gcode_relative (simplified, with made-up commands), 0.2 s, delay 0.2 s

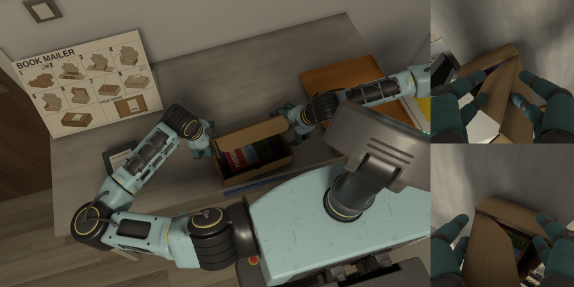R 410 -64 984, 33 29 -90, -88 -25 -41, 92, tips 18 -54 132, 19 54 131, -19 54 131, -19 -56 131. L 404 190 1041, 13 -24 -96, 93 -30 20, 44, tips 18 30 131, 19 -30 131, -19 -29 131, -19 22 130. Base. Camera -66 210 1977, 44 -4 -90, -26 -96 -9

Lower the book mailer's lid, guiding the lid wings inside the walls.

T1 G91 G1 X-2.8 Y-0.1 Z5.2 A0.1 B0.7 C1.2 S92.2
T1 M100 (ring) 0.0 1.2 0.2
T2 G91 G1 X-10.2 Y-0.2 Z-13.6 A0.0 B-1.1 C0.2 S44.3
T2 M100 (middle) 0.0 -1.1 -0.8
T2 M100 (ring) 0.0 1.8 0.0
